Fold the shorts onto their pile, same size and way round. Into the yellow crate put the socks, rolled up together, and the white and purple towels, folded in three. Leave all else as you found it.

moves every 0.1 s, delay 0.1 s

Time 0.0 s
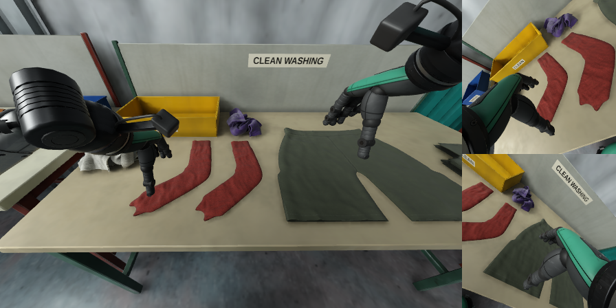C540 R562540317500600500497500600096t515488623i521606624m504606625r487607622l472604602e626533252 L461564313500600500503500400096t515512623i521394624m504394625r487393622l472396602e390553259 E499528

hold
E490501
E466502
E432505
E398507
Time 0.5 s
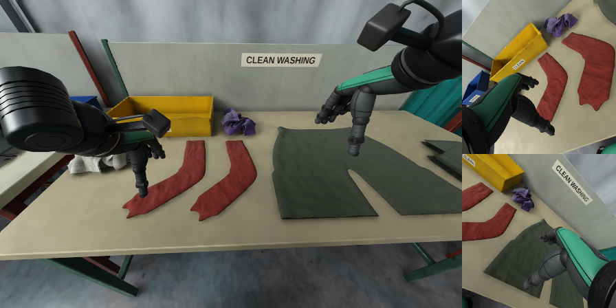C540 R556540320500600500491500600096t515488623i521606624m504606625r487607622l472604602e624533260 L455564310500600500510500400096t515512623i521394624m504394625r487393622l472396602e389553252 E495529

E375508
E368509
E378508
E405507
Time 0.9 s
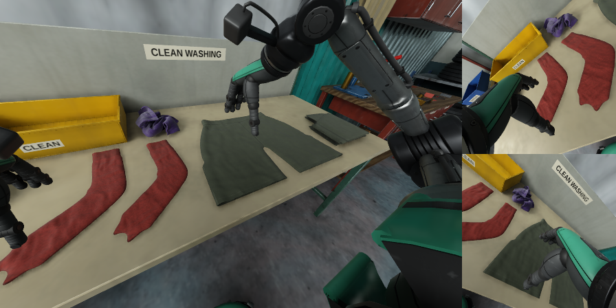C540 R506539334500600500446500584096t515488623i521606624m504606625r487607622l472604602e594532313 L421563278500600499555500416096t515512623i521394624m504394625r487393622l472396602e389552196 E467530

E441504
hold
hold
hold
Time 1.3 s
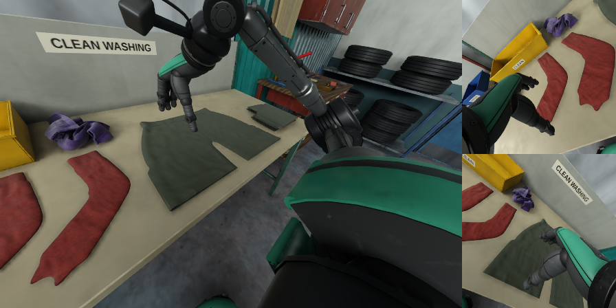C539 R478540331500600500426500567096t515488623i521606624m504606625r487607622l472604602e569533333 L410564255500600499575500434096t515512623i521394624m504394625r487393622l472396602e401553167 E452531

hold
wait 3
B500496502
B500489505
B500481509
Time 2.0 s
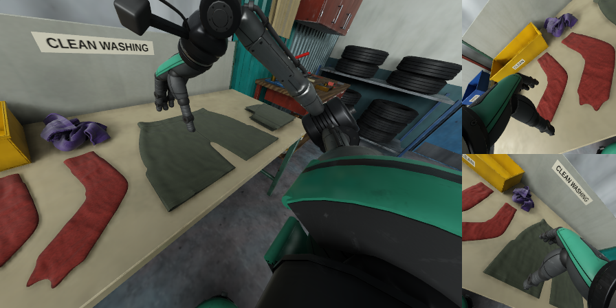C539 R478540331500600501425500566096t515488623i521606624m504606625r487607622l472604602e569533334 L410564255500600500575500434096t515512623i521394624m504394625r487393622l472396602e401553167 E451531

B500474513
L502499502 B500467516
R501500501 B500460519
B501454522
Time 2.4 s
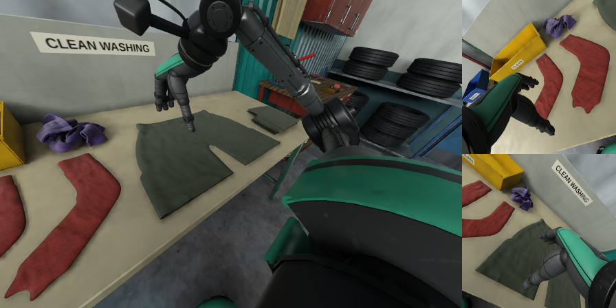C539 R478540331500600501425500566096t515488623i521606624m504606625r487607622l472604602e568533332 L410564255500600500575500434096t515512623i521394624m504394625r487393622l472396602e400553166 E451531

B501449525
B501444527
B501440529
B501437531
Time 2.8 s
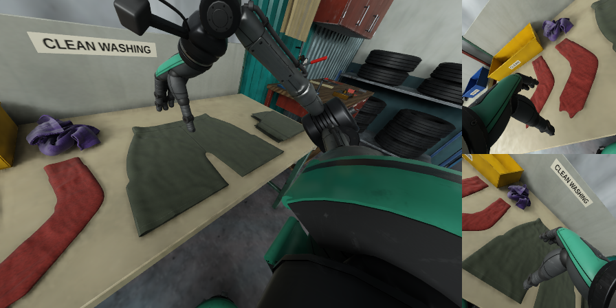C539 R478540331500600500425500566096t515488623i521606624m504606625r487607622l472604602e567533331 L410564255500600500575500434096t515512623i521394624m504394625r487393622l472396602e399553166 E451532

B501435532
B501433532
B502432532
B502433532
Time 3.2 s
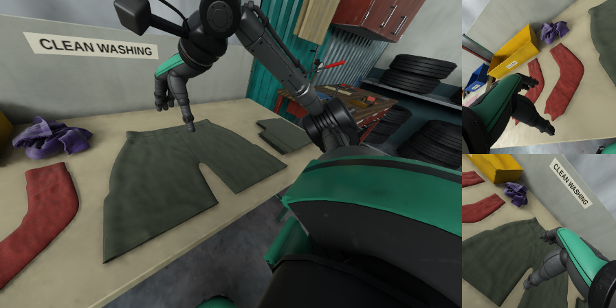C539 R478540331500600500425500566096t515488623i521606624m504606625r487607622l472604602e567533331 L410564255500600500575500434096t515512623i521394624m504394625r487393622l472396602e398553166 E451531

B502434532
B501436531
B501439530
B501443527
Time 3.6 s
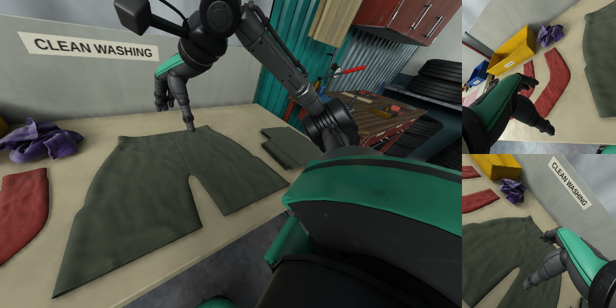C539 R478540331500600500425500566096t515488623i521606624m504606625r487607622l472604602e567533331 L410564255500600499575500434096t515512623i521394624m504394625r487393622l472396602e399553166 E451532

B501448525
B500453523
B500459520
B500465517
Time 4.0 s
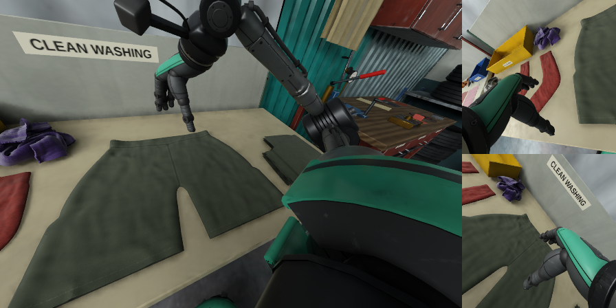C539 R478540331500600500425500566096t515488623i521606624m504606625r487607622l472604602e567533331 L410564255500600499575500434096t515512623i521394624m504394625r487393622l472396602e399552166 E451532

B500472513
B500479510
B500487506
hold
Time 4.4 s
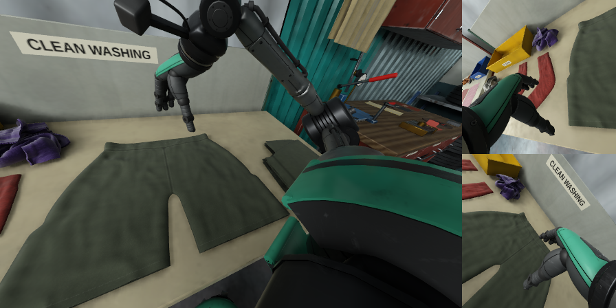C539 R477540331500600500425500566096t515488623i521606624m504606625r487607622l472604602e568533333 L410563255500600499575500434096t515512623i521394624m504394625r487393622l472396602e400552166 E451532

hold
hold
E509503
E532512
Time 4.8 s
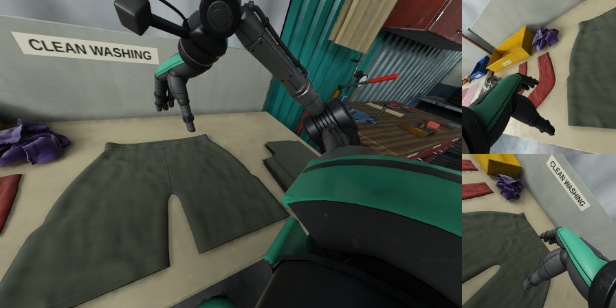C539 R478540331500600500425500566096t515488623i521606624m504606625r487607622l472604602e569533334 L410564255500600500575500434096t515512623i521394624m504394625r487393622l472396602e402553167 E451532

E561523
E582531
E583531
E561523
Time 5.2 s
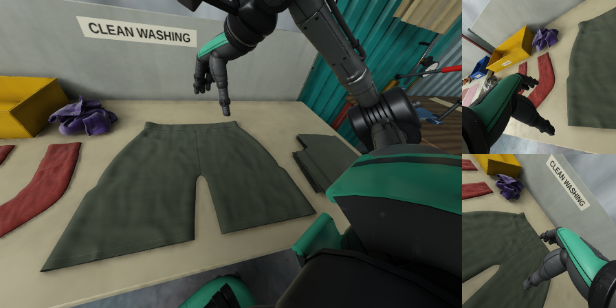C546 R502537335500600500443500582096t515488623i521606624m504606625r487607622l472604602e591530317 L419561277500600499558500418096t515512623i521394624m504394625r487393622l472396602e390550193 E465537

hold
hold
hold
hold
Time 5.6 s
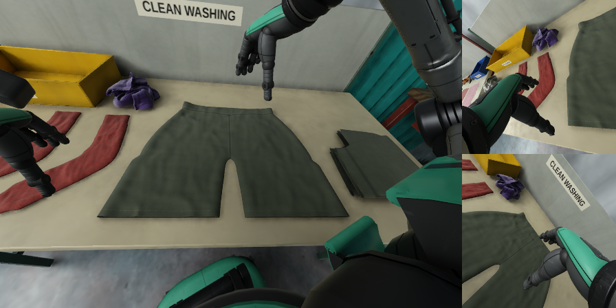C550 R519536335500600500456500590096t515488623i521606624m504606625r487607622l472604602e604529303 L428560291500600499544500410096t515512623i521394624m504394625r487393622l472396602e386549213 E474540

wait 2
R497500504500499500500t500501501i500499501m500498500r500498500l500499501 L501500499500502500500t500499500i500501500m500502500r500502500l500501501
R492500509500497500500t500507501i500493501m500493500r500493500l500495503 L502500499500505500500t500493501i500507501m500507500r500507500l500505503
R487501514501496499500t500511501i500488501m500488500r500488500l500492504 L503500498500509500500t500489501i500512501m500512500r500512500l500508504
R484501518501495499500t500514501i500486501m500488500r500488500l500492504 L505500498500511500500t500485501i500514501m500512500r500512500l500508504
